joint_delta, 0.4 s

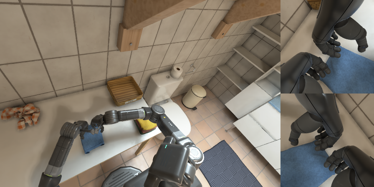R joints 78 7 -76 93 53 -82 55, 463 105 84, -17 -1 -98, 88 46 -16, 44, tips 14 18 124, 21 77 125, 4 77 126, -13 77 122, -28 79 110. L joints 47 40 -31 111 59 -93 14, 468 193 82, -18 2 -98, -84 52 16, 44, tips 15 -17 124, 21 -77 126, 4 -77 125, -13 -77 122, -28 -79 109. Torso joints 247. Base. Camera 90 235 994, 45 -47 -76, -48 -84 23

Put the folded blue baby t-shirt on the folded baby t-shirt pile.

R495503500431488562445501t500500500i500500500m500500500r500500500l500500500 L520467487415480554438501t500501500i500500500m500500500r500500500l500499500 B500500500
